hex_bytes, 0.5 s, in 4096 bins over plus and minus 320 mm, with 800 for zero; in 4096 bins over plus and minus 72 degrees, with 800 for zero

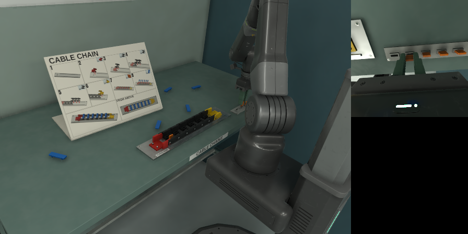R 356 554 1100, 0 100 0, 69 0 72, 17. Base. Camera 593, 4 52 86, 100 -8 0

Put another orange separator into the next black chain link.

8276726CB7F87BE802FFF800800800
